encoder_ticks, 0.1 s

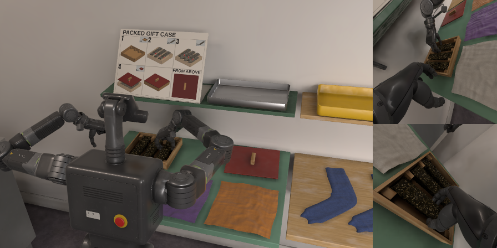R joints 94 13 -81 67 98 -61 -46, 607 49 791, 16 -3 -99, -2 100 -3, 46, tips 15 16 124, 24 77 125, 6 77 126, -10 41 62, -22 40 56. L joints 53 81 -24 123 96 -67 -8, 441 300 892, 9 -1 -100, -70 71 -7, 62, tips 15 -8 125, 24 -84 126, 6 -85 126, -10 -41 66, -21 -39 60. Torso joints 152. Base. Camera -766 -547 1788, 82 29 -50, 31 -95 -5
3120,2200,1123,2806,3159,1355,1521,46,15,16,124,24,77,125,6,77,126,-10,41,62,-22,40,56,2650,2974,1779,3450,3136,1284,1960,62,15,-8,125,24,-84,126,6,-85,126,-10,-41,66,-21,-39,60,152,0,0,2048

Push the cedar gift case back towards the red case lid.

3121,2201,1126,2806,3160,1353,1520,50,16,12,124,24,77,125,6,77,126,-10,41,62,-22,40,56,2650,2973,1779,3450,3136,1283,1961,62,15,-8,125,24,-85,126,6,-85,126,-10,-41,66,-21,-39,60,152,0,0,2048
